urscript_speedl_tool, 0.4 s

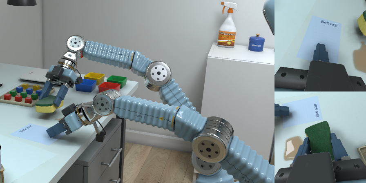R -275 510 1341, -31 73 -61, -90 -3 43, 51. L -234 551 1170, -78 58 24, 30 0 95, 0. Camera 1320, 2 32 95, 100 -6 0

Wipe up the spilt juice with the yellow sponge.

speedl(in_tool([0.019, -0.060, 0.049, -0.16, 0.00, 0.25]), a=5) # right
rq_move(121) # right
speedl(in_tool([0.000, 0.000, 0.000, 0.00, 0.00, 0.00]), a=5) # left
rq_move(254) # left
